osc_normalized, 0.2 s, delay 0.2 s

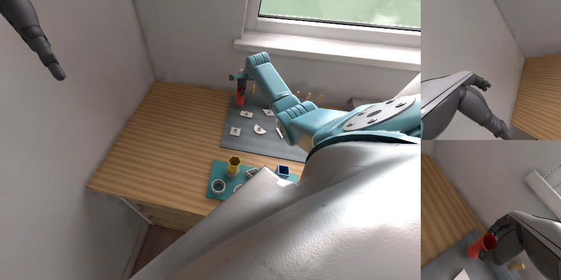R 515 -595 112, 1 0 -100, 79 -62 1, 34, tips 15 22 124, 22 71 125, 4 71 125. L 472 -27 499, 0 0 -100, -100 0 0, 96, tips 15 12 123, 21 -106 124, 4 -106 125. Base. Head -40 54. Camera 81 -47 661, 45 -38 -81, -64 -77 0

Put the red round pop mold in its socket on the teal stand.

[-0.143, 0.202, 0.067, -0.003, 0.006, 0.347, 0.61, 0.000, 0.000, 0.000, 0.000, 0.000, 0.000, 0.000, 0.000, 0.000, 0.000, 0.000, 0.000, 0.000, 0.000, 0.000, -1.00, 0.000, 0.000, 0.000, 0.000, 0.000, 0.000, 0.000, 0.000, 0.000, 0.000, 0.000, 0.000, 0.000, 0.000]
